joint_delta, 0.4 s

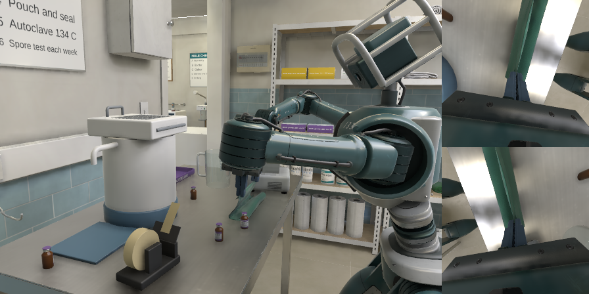R joints 112 38 -107 116 -78 67 -16, 410 -85 82, 9 20 -98, 100 0 9, 2. L joints 99 39 -93 116 -85 76 -13, 408 80 81, 10 -21 -97, -100 0 -10, 2. Torso joints 368. Base. Camera 126 971 379, 36 -92 -17, -93 -36 1

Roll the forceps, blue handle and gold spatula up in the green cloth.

R490519475613427466603502 L484520471610443471592501 B500500500
